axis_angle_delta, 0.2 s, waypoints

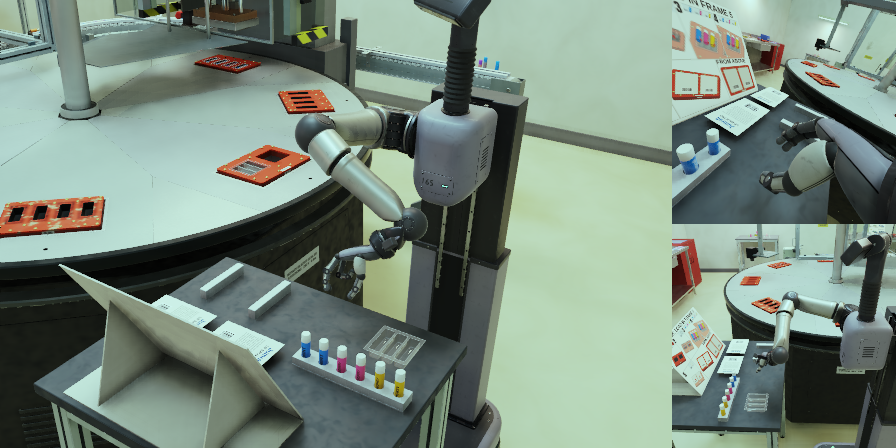R 496 -42 992, 55 -1 -84, 6 -100 5, 40, tips 13 13 104, 20 66 106, 6 66 105, -9 34 55. Base. Camera 1545 567 1791, -76 -45 -47, -52 85 3

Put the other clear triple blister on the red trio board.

position: -2.0 8.0 -0.3; rotation: -0.40 0.20 -0.89 2.2; gripper: 4.1; thumb: 0.0 0.0 0.0; index: 0.0 0.0 0.0; ring: 0.0 0.0 0.0
base: 0.0 0.0 0.0
